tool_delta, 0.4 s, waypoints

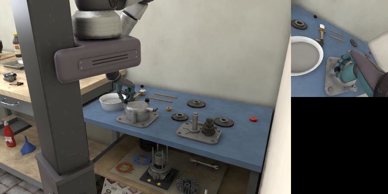R -107 483 1141, -1 100 0, 82 0 57, 13, tips 13 32 124, 24 59 124, 5 60 124, -10 40 60, -21 40 54. Base. Camera 572, -1 38 92, 100 1 0

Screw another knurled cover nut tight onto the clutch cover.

R501501500499500615487t506531487i498489496m500489495r500501497l500501497 B500500500
